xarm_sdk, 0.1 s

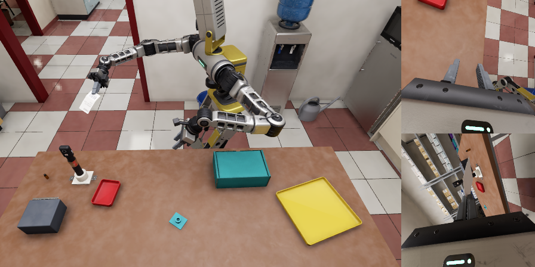R 681 -100 205, 45 84 -29, -29 -17 -94, 0. L 393 354 160, 51 -29 -81, -45 -89 4, 40. Base. Camera 587 1025 947, -29 -63 -72, -92 40 2
right.set_servo_cartesian([680.5, -99.5, 205.4, -107.3, 9.9, -30.9])
right.set_gripper_position(1)
left.set_servo_cartesian([393.0, 354.3, 159.9, 177.3, -36.1, -25.0])
left.set_gripper_position(308)
base.move(0.0, 0.0, 0.0)

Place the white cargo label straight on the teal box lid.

right.set_servo_cartesian([680.0, -99.7, 206.0, -107.3, 9.8, -31.0])
left.set_servo_cartesian([392.5, 354.2, 160.1, 177.4, -36.0, -25.0])
base.move(-30.4, -2.4, 7.2)
